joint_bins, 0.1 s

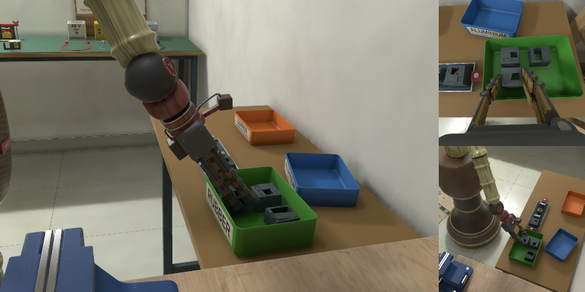R joints 31 40 29 79 80 22 66, 720 -299 51, 56 9 -82, 15 -99 -1, 51. Torso joints 270. Camera 580 -1002 451, 14 91 -40, 99 -13 4

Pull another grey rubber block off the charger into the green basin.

128 128 128 128 128 128 128 119 128
